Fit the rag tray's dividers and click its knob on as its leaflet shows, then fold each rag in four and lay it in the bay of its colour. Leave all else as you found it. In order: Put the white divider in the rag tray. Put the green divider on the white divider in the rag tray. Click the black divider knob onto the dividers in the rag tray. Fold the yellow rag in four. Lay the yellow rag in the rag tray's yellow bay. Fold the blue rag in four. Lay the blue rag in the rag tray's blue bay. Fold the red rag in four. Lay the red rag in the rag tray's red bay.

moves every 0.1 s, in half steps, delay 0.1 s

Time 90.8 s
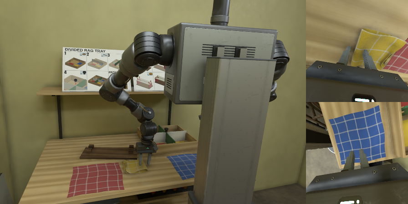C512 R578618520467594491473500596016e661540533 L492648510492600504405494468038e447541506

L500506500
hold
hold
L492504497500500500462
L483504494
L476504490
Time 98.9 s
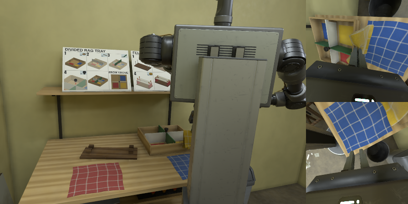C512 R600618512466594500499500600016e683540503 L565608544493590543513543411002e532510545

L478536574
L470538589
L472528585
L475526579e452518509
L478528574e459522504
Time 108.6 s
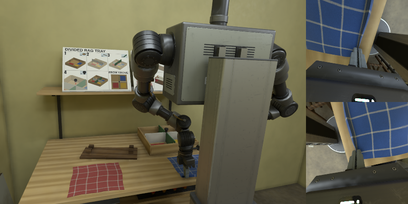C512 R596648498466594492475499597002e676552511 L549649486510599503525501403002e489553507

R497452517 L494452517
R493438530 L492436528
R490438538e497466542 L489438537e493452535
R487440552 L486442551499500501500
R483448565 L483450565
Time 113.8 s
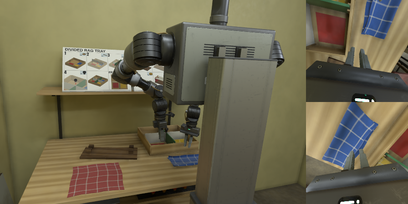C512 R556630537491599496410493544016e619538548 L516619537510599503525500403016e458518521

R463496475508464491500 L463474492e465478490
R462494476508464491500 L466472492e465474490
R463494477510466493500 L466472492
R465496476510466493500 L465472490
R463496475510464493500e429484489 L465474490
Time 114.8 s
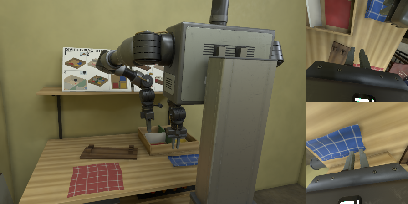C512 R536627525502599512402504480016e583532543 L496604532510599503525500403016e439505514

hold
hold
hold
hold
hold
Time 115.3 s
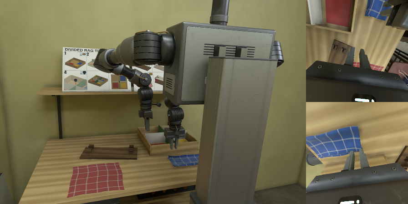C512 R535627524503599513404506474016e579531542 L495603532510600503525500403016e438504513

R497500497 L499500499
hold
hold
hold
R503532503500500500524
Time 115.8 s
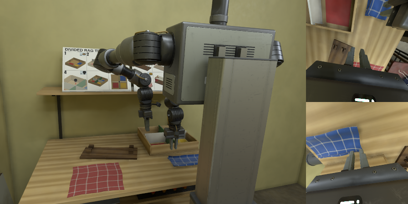C512 R534627523503599513404506474016e579531542 L495603532510600503525500403016e438504513

R503564506 L499498499
R503574506
R501566504501500501500
R503550503
R501536501
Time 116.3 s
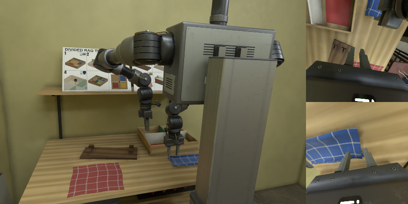C512 R535642525503599513404507475040e580540536 L495603532510600503525500403016e438504513

R501528501
R500524500
R500516500
hold
hold
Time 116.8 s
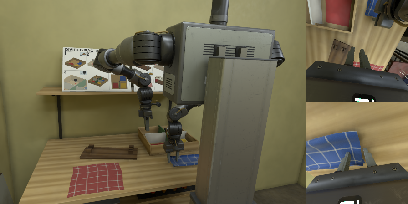C512 R535648525503599513403506475040e579543534 L495603532510600503525500403016e438504513

R510502504500500500460
R520502506
R527504507
R527504507
R520502506 L503500500
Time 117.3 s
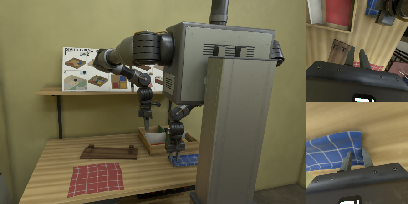C512 R537649525502599513403506475023e582543536 L494603532510599503525500403016e438504513

hold
R503504500
hold
hold
hold
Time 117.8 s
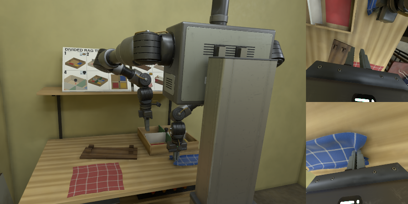C512 R540648526503599513403506475003e584543537 L495603532510600503525500403016e438504513

R511476503
R523450506e516468532
R535436510
R550438513
R565446517
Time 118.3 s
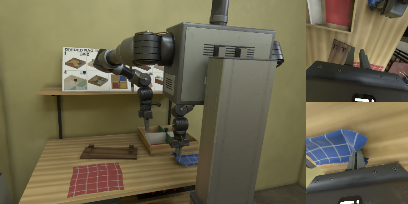C512 R545638527502599514404506474003e591536545 L495603532510599503525500403016e438504513

R575456518
R583472521
R588492522
R586512524
R581528521
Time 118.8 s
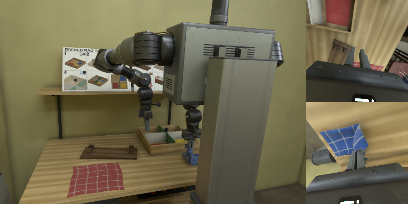C512 R566631533503599513404506474003e611531552 L495603532510600503525500403016e438504513

R568540517
R557546514e549514493
R548550514
R540548511
R525530506
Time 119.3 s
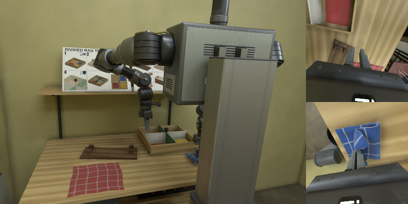C512 R581641537503599513404506474003e623534551 L495603532510600503525500403016e438504513

R510512501
R500500500
hold
hold
hold
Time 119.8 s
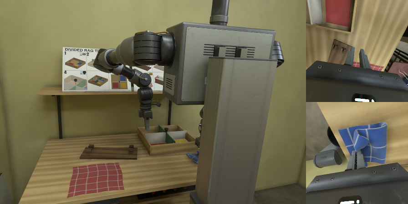C512 R584645538503599513404506474003e626536549 L495603532510600503525500403016e438504513

hold
hold
R499500501
hold
hold
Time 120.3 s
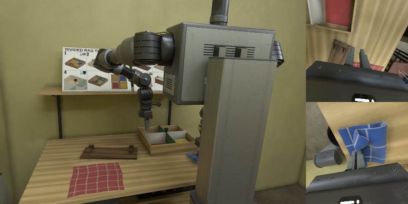C512 R584645538503599513404506474003e626536549 L495603532510600503525500403016e438504513

hold
R501500499500500500513
hold
hold
hold
hold
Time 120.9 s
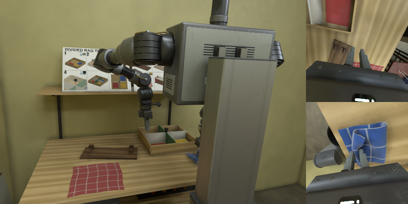C512 R584645538503599513404506474016e626536549 L495603532510600503525500403016e438504513

R501500501
R508500503
R524498507
R534498508
R540500508e548502491
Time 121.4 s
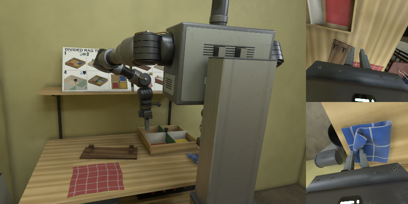C512 R587645539503599513404506475016e628535550 L495603532510600503525500403016e438504513

R534486508e549498493
R525460506
R516440504
R513436504
R510450504
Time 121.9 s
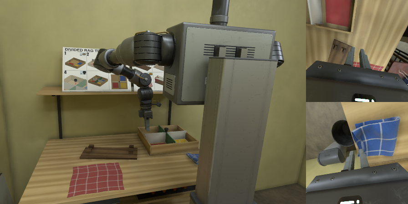C512 R595635541503599513404506474016e640529551 L495603532510600503525500403016e438504513

R506476500
hold
R500500500
hold
R497500500500502500500
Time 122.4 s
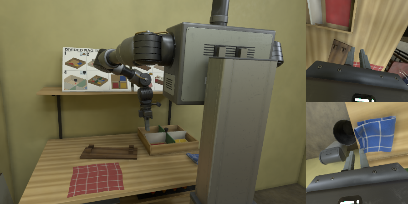C512 R595631541503599513403506474016e641527551 L495603532510600503525500403016e438504513

R483504494503508506500
R455506486503518514500
R424508478503532525500
R395504475503548537500
R377498471502564547500e500564463
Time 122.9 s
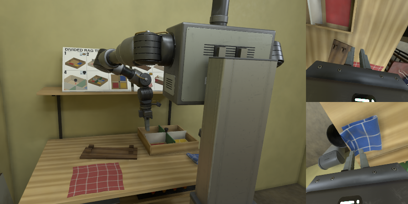C512 R580633537489598516401490497016e639533549 L495603532510600503525500403016e438504513

R368488471499578552500e501576453
R368478476494594557500e501584442
R383468487490606558500e501584434
R402462496483620559500e503586424
R438464506476626555500e505582418
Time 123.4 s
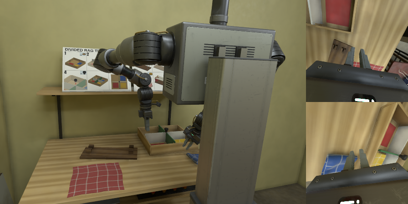C512 R551628532465589530439454565016e638550537 L495603532510600503525500403016e438504513

R470470513472632551500e505578409
R503478514469634545500e505568409
R530492510469630537500e505556412
R547502501470620530500e504542422
R557510491472610523500e506532432
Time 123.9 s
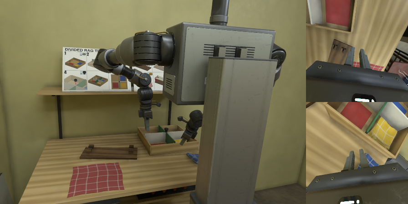C512 R549623535477587544554474580016e639570513 L495603532510600503525500403016e438504513

R559514486476594516500e507524445
R555514487482574510500e506516455
R541514484484554507500e506512463
R525508489492532503500e501506482
R511504494497514500500e500502494
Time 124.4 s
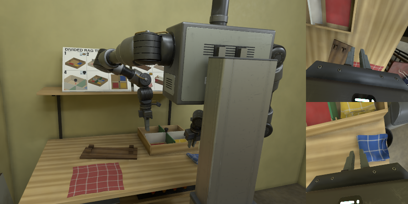C512 R562627531496593536596494528016e641577497 L495603532510600503525500403016e438504513

Re499500501
hold
hold
L465484482
L429470463
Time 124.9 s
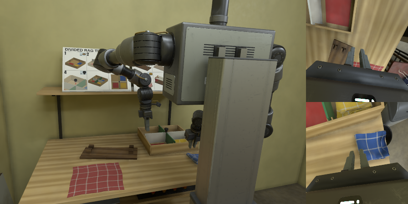C512 R563627531497593536597493525016e641577496 L494603532510600502525500403016e438504513

L411464454
L408466451e421462427
L411466454
L415466455
L415464455
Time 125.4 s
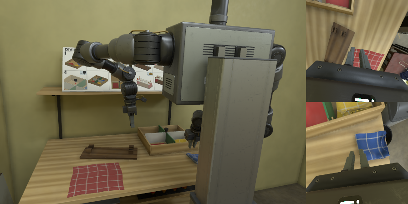C512 R563627530497593536597493525016e641577496 L471594520510599503525500403016e419496496

L422466459
L450480473
L480494489
hold
hold
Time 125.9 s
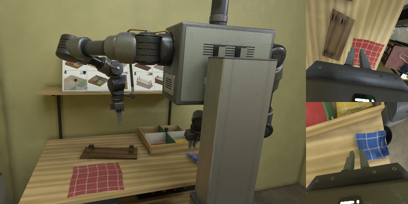C512 R563627530497593536597493525016e641577496 L458588512510599503525500403016e408492479

hold
L501500499
R503516497500498500522
R511546500
R517568503499496499500
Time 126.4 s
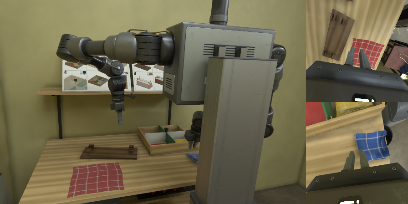C512 R564631530497593536596493526023e642577496 L458588512510599503525500403016e408492479

R517572503
R511562500499496501500
R506544500
R503530500
R500526500
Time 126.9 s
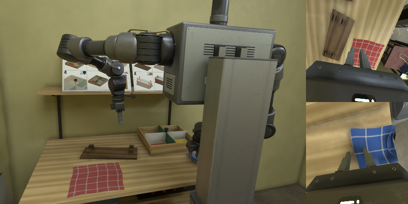C512 R567645531496594535596494528038e643577494 L458588513510600503525500403016e408492479

R500520500
hold
hold
hold
R508502503500500500462
R517504506
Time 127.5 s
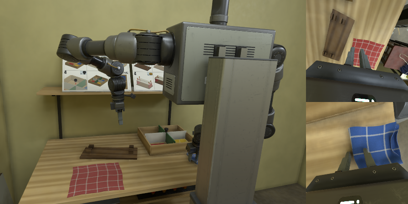C512 R566648531496594535596494528038e642577495 L458588513510600503525500403016e408492479

R524504507
R521504504
R516504504
hold
hold
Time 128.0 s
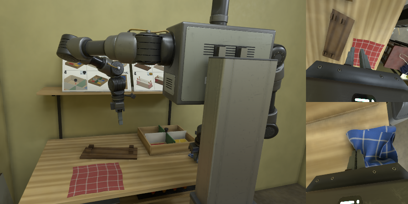C512 R571648532496593535596494528003e646577493 L458588513510600503525500403016e408492479

hold
R506472500
R510440501
R511422503
R511420503
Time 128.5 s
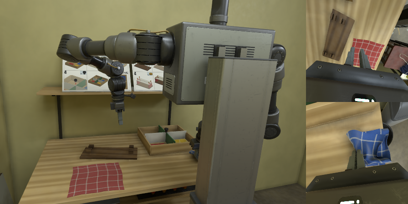C512 R572640533496594535596494528003e648577492 L458588513510600503525500403016e408492479

R514410506
R518400507
R524394507e494508472
R525392508e490506487
R518394507e479506504
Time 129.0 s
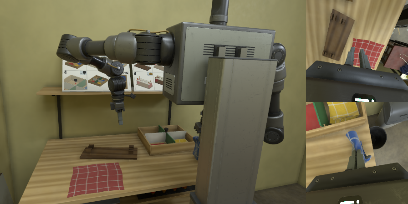C512 R577614534495594535596494528003e648579482 L458588513510599503525500403016e408492479

R511400506e470506516
R503436503
R500476500
R500496500
hold
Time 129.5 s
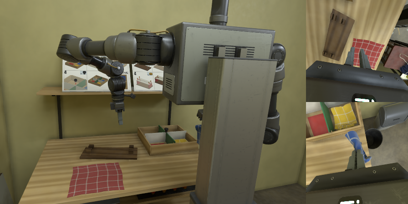C512 R579598535496594535596494528003e644580483 L458588513510600503525500403016e408492479

hold
hold
hold
B500500505
B500500516
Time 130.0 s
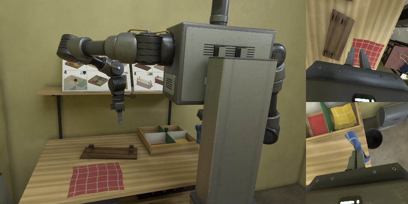C512 R579598535496594535596494529003e644580484 L458588512510600503526500403016e408492478

B500500531
L497500497 B500500545
R496498499 B500500556
B500500565
L499500499500498500500 B500500572
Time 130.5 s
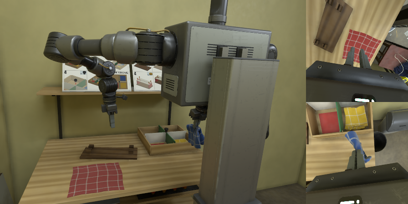C512 R564598537491594534591494542003e637580493 L448588497509600504539500408016e403492460

B500500575
R500500500500498500500 L501498499 B500500576
B500500572
B500500567
B500500559
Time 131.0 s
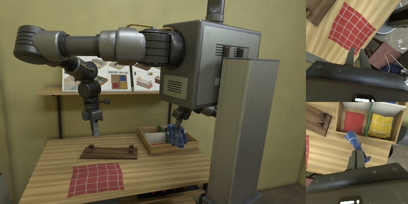C512 R536598534482594530576494565003e618580512 L435588464508600506563500422016e402492417

R503500500 L501500501 B500500548
B500500535
B500500520
L501500504
R503500503 L501500504500502500500
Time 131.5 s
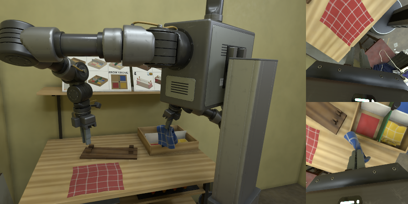C512 R523598529478594528566494575003e605580520 L432588447507600507573500432016e407492392

hold
hold
hold
hold
hold
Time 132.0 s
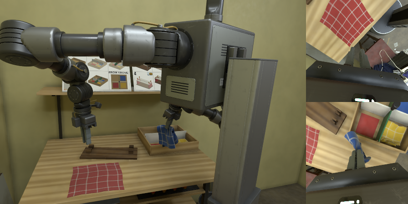C512 R524598530478594527566494575003e606580520 L432588447507599507572500431016e407492392

R509500514500514506500
R516500527501530513500
R520500534501536516500
R521502532501536516500
R521502532501536516500
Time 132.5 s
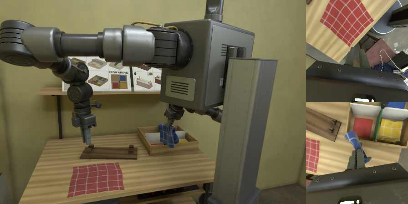C512 R527598535476591533580499560003e610578523 L432588448507599507572500431016e407492392

R521500532501536516500
R520500531501536516500
R520500531501536516500
R521500532503536514500
R520500534503538514500
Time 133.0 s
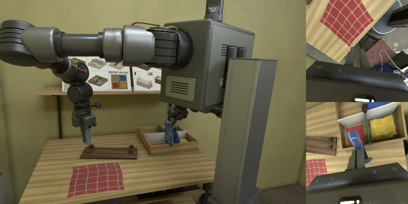C512 R533598545476587543595512527003e619573531 L432588448507599507572500431016e407492392

R521500532501538516500
R521500532501536516500
R523500534501536516500
R521502532501536516500
R523502531501536516500
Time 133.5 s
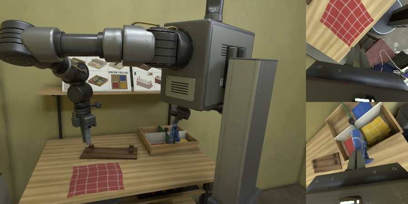C512 R538598553481583552596526495003e624568538 L432588448507599507572500431016e407492392

R523500531501536516500
R521500530501536516500
R520500531503538514500
R523500531503536514500
R524500532501536516500
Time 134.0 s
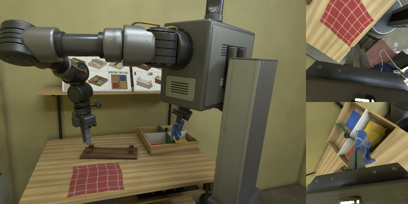C512 R543598561487580559587538467003e626564542 L432588448507599507572500431016e407492392

R523500531501536516500
R523502531501538516500
R523500531501536516500
R523500531501536516500
R521500530503536514500
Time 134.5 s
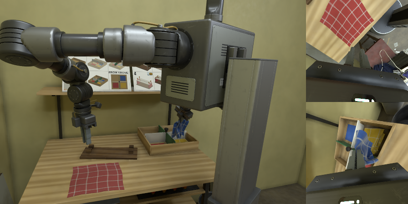C512 R550599569496578562565549443003e628562544 L432588448507599507572500431016e407492392

R524502530503538514500
R524502530501538516500
R521502527501534516500
R514500517501520510500
R504498507500508503500
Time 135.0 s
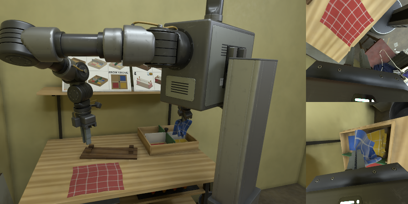C512 R555599577506577564537557427003e629561545 L432588448507599507572500431016e407492392

R500500500
hold
hold
hold
hold
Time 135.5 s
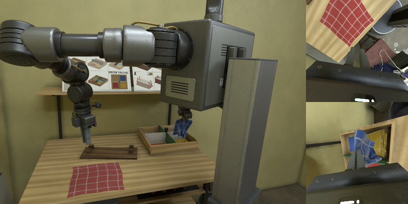C512 R556599577507577563536557426003e629561545 L432588448507599507572500431016e407492392

hold
hold
hold
R489520537
R479540572
R473548586
